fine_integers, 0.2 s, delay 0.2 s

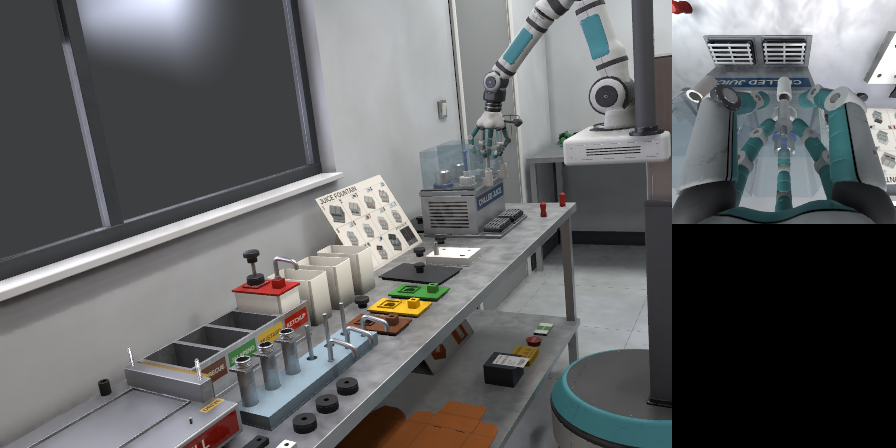R 497 -41 305, 20 0 -98, 79 59 16, 58, tips 0 -41 147, 39 -12 147, 11 14 152, -31 43 147, -17 -7 152. Base. Camera -358 2139 616, 57 -79 -21, -82 -56 -14
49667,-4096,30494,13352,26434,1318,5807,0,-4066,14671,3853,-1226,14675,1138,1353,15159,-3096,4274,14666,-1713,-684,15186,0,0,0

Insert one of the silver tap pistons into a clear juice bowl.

49476,-4082,29854,13396,26498,1372,4337,0,-4081,14674,3865,-1223,14669,326,615,14717,-3162,4315,14668,-769,-155,14741,2,10,-1
